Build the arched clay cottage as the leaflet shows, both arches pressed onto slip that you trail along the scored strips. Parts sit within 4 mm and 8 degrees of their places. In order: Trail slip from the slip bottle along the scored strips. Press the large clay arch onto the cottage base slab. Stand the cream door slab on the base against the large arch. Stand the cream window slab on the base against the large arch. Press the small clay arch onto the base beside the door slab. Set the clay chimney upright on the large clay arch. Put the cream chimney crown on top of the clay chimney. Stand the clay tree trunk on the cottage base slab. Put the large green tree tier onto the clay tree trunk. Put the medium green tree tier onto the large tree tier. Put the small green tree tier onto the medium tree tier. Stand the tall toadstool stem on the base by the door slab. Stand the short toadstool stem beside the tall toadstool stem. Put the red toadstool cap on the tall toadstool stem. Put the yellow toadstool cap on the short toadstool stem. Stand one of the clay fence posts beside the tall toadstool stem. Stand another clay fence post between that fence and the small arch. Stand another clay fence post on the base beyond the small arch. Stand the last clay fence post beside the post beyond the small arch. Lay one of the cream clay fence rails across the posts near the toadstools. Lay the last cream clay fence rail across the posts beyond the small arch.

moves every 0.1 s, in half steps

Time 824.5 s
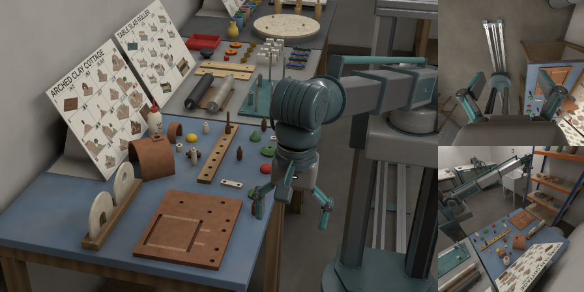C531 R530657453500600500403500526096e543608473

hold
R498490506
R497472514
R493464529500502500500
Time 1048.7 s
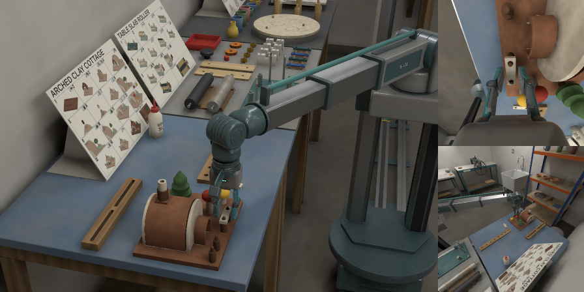C531 R503720543500600500403500525029e520665561

R500446504500504500509
R501428515500518500500
R503432527500532500500
R503448537500542500500
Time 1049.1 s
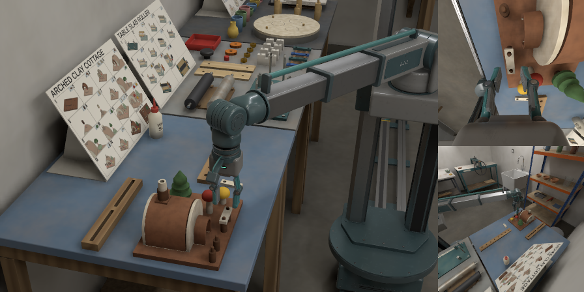C531 R503710545500600500405500533038e520656563

R504464545500546500500
R505476549500548500500
R504486551501550498500
R504494551500550500500
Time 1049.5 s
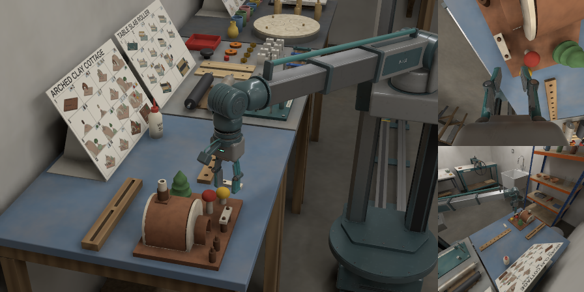C531 R504705553500600500418500557038e522651570

R504500551500550500500
R506504552500548500500
R506506552500548500500
R504508551500548500500
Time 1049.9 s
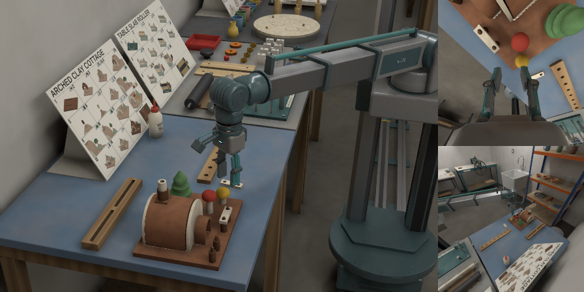C531 R505705562500600499438500579038e523652579

R504510551500548500500
R504510551500548500500
R504512551501550498500
R504512551503550499500
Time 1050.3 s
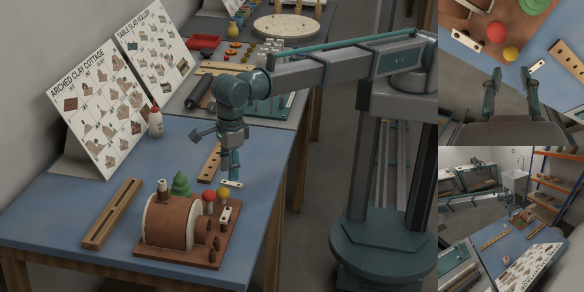C531 R505707570500600499463501593038e524653587

R504514551503548499500
R507516550502548501500
R507518550500548500500
R505520549500550500500
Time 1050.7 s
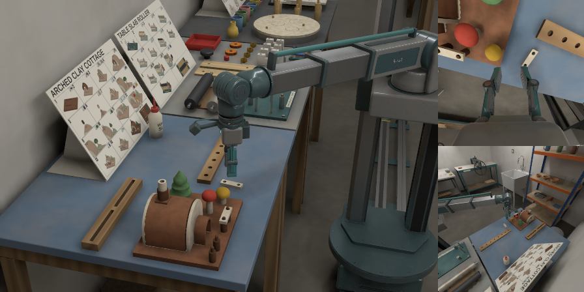C531 R506710579500600500491500600038e525656594

R503522548500550500500
R504524545500548500500
R505528543500546500500
R505534538500542500500
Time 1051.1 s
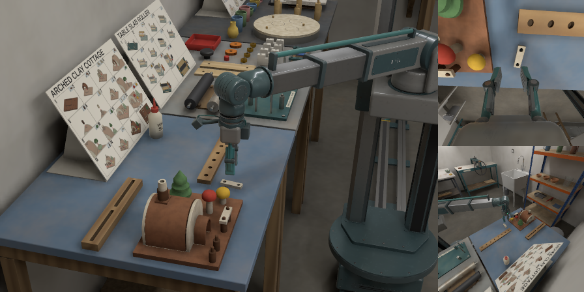C531 R507714587500600500520500598038e527659602

R502540533500538500500
R501542524500526500500
R501538515500514500500
R501526509500506500500
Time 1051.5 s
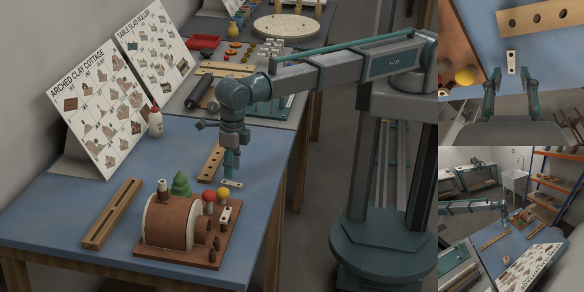C531 R507720591500600500537500593038e527665606

hold
hold
hold
hold
R501520498
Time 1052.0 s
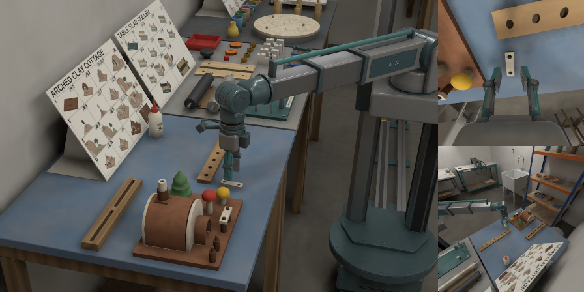C531 R507722592500600500538500593038e527667607

R499538497
R499546497
R499540497
R501526498
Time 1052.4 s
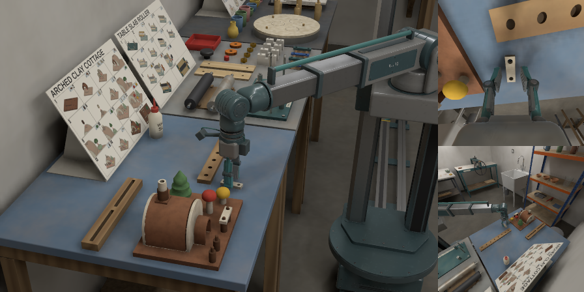C531 R507729592500600500538500593038e527672606

hold
hold
hold
R500500500500500500462
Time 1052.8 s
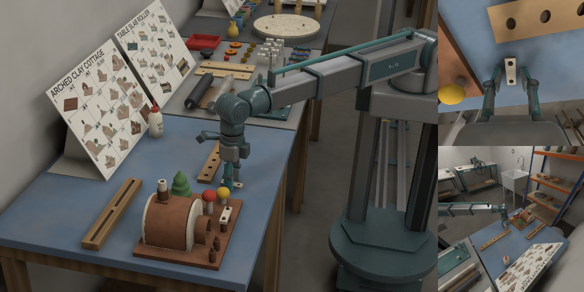C531 R507730591500600500538500593038e527674606

hold
hold
hold
hold
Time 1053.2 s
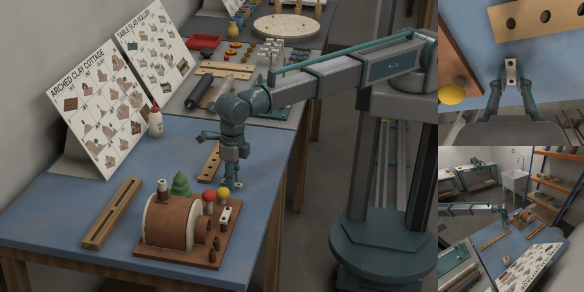C531 R507730591500600500538500593018e527674606

hold
hold
hold
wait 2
R499474497
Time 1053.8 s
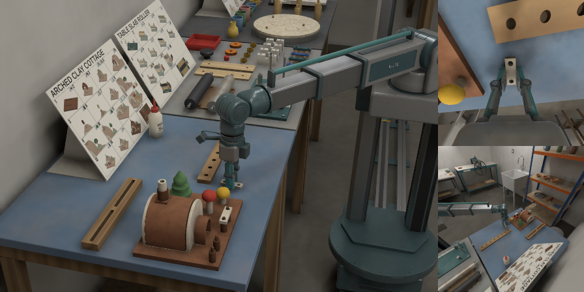C531 R507730591500600500538500593017e527674606

R499450491500504500500
R496426473500514500500
R494420455500528500500
R491428439500538500500
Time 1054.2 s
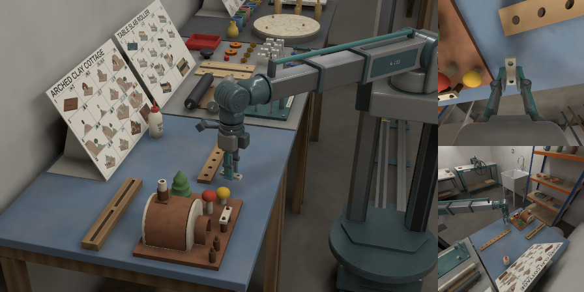C531 R507718586500600500547500588017e526665603

R491440430500542500500
R488452425500544500500
R487460422500546500500
R488468420500546500500
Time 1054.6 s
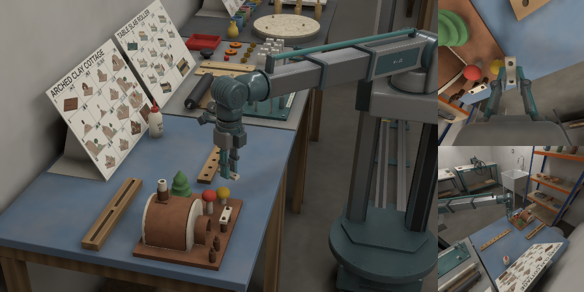C531 R505710574500600500568500573017e524657591

R489472418500546500500
R489476417500546500500
R487478416500546500500
R487480416498546499500
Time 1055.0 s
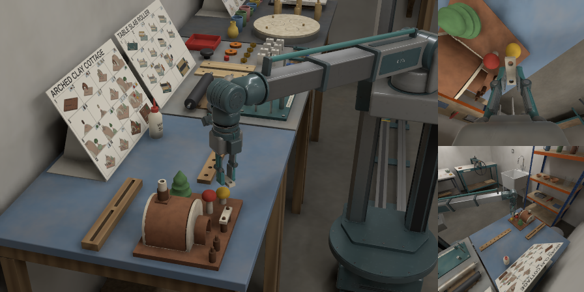C531 R503706560500600500586500552017e521652578

R488480414498546499500
R488482414499546502500
R486484413499546502500
R486488413499546502500
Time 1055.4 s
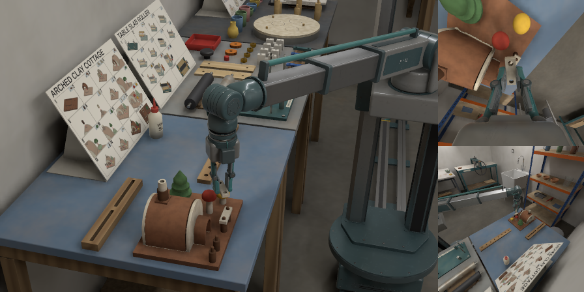C531 R500703545500600500596500527017e518650564

R486490413498546499500
R486496413498546499500
R489502412498546499500
R488512414500544500500
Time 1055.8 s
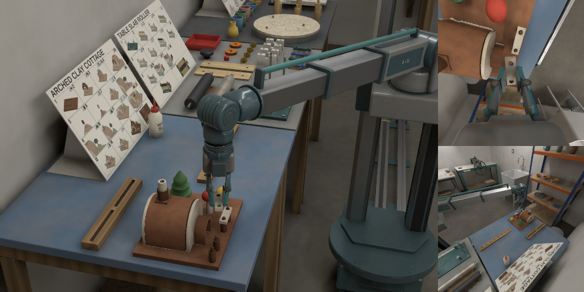C531 R498702530500600499600500500017e515648550

R489522418500544500500
R489536427500538500500
R491548439500530500500
R495548457500518500500
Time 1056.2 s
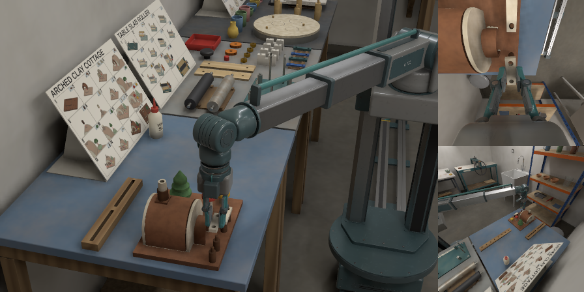C531 R497709518500600500598500478017e513653538

R495540474
R498526489
hold
hold
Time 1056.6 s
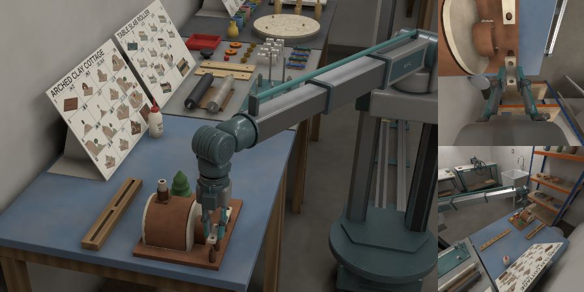C531 R496713516500600500597500476017e512658535

hold
R501504498
R500510496
R500514496
R500514496
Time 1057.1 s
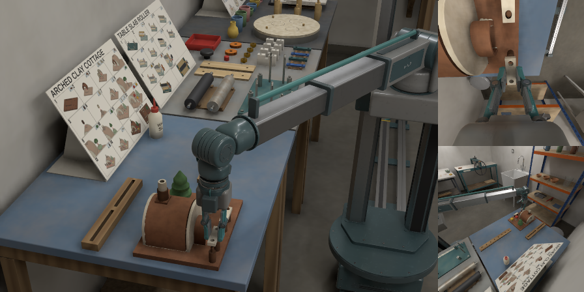C531 R496714515500600500597500476017e512659534

R499512497
R499510497
R499512497
R500514500
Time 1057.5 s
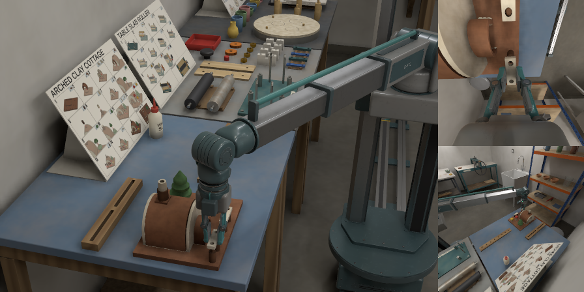C531 R496716515500600500597500476017e512661534

R500520500
R500524500
R500520500
hold
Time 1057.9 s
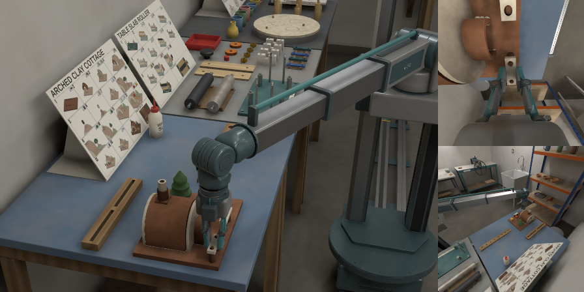C531 R496720515500600500597500476017e512664534

hold
hold
R500502500500500500511
hold
hold
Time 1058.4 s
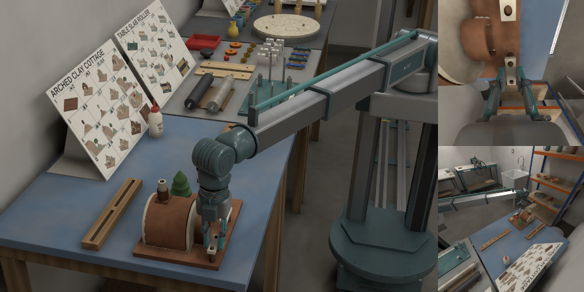C531 R496720515500600499597500476024e512665534

hold
hold
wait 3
R500476500
R500450500
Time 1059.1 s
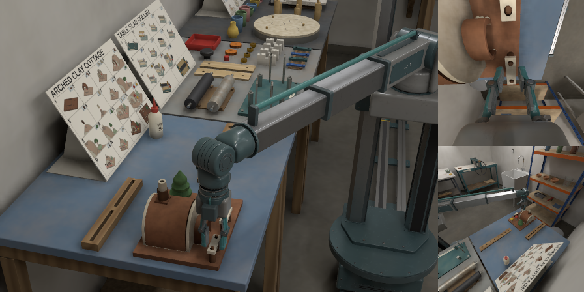C531 R496718515500600499597500476029e512664534

R500416500
R500396500
R500382500
R500380500500502500540
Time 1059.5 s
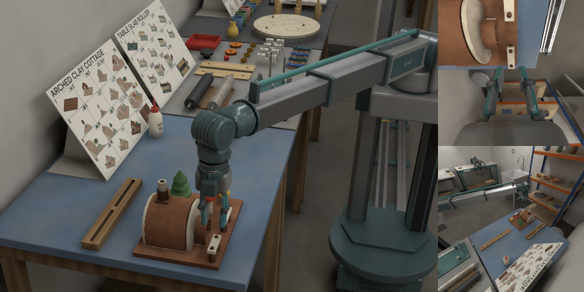C531 R496701515500600499597500476029e512650534

R500390500500502500540
R500408500500500500540
R500432500500500500540
R500452500500500500540
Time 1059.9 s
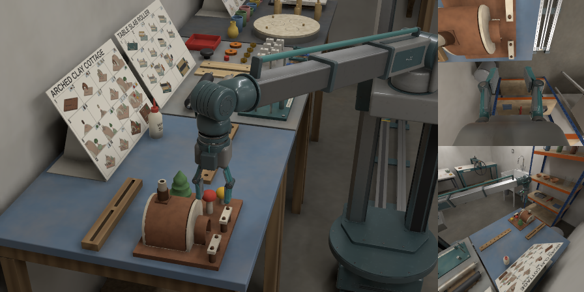C531 R496686515500600499597500476057e512634534

R500472500500500500540
R500488500500500500532
hold
hold
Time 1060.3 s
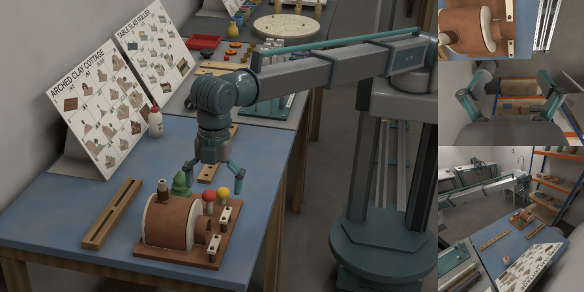C531 R496683515500600499597500476096e512631534

hold
hold
hold
hold
